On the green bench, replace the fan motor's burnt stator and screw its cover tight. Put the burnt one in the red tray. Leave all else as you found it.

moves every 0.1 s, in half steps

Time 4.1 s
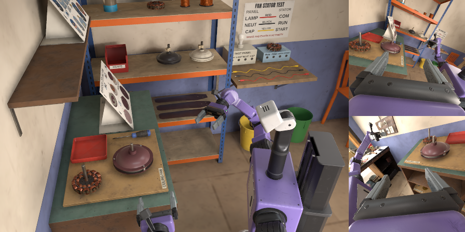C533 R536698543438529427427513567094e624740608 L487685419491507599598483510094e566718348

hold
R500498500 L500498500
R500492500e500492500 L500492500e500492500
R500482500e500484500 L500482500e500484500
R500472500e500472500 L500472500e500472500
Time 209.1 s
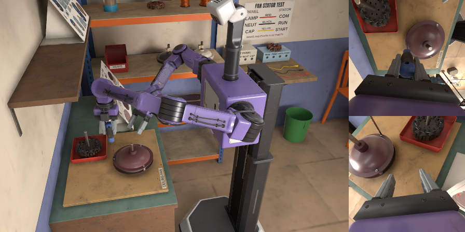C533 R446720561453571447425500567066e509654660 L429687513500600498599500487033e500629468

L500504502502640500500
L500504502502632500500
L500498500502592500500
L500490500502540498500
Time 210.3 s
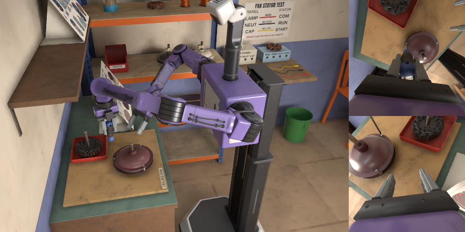C533 R446720561453571447425500567066e509654660 L429686513501600499581500558033e499629468

L502498500498356500500
L502500500500356500500
L500500500500354500500
L500500500500354500500
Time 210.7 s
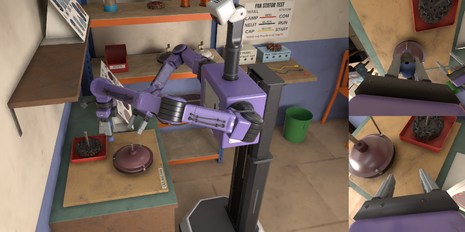C533 R446720561453571447425500567066e509654660 L430686513501600500506499600033e500629468

L500500500498354498500
L500498502498354498500
L500498502500354498500
L500498502500356500500
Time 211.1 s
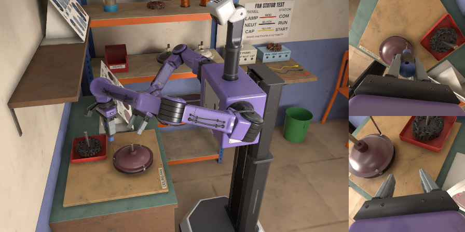C533 R446720561453571447425500567066e509654660 L429686514501600502425500567033e499629467

L500500500500356500500
L500500500498356500500
L500500500498354498500
L500500500498358498500
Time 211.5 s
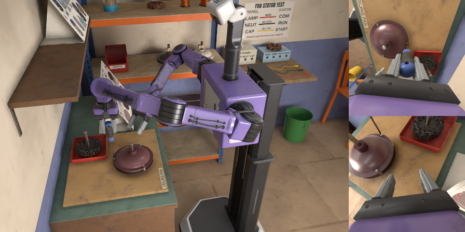C533 R446720561453571447425500567066e509654660 L429686513500600502401500484033e499630466

L500504500500378500500
L500506498500406500500
L500510498500446500500
L500510498500476500500
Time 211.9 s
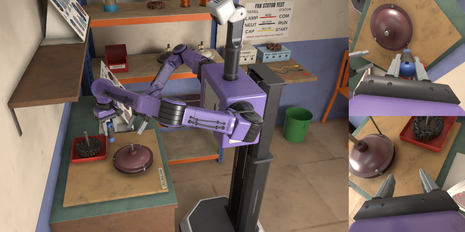C533 R446720561453571447425500567066e509654660 L429687513499600501423500436033e499630465

L500508500500494500500
hold
hold
hold
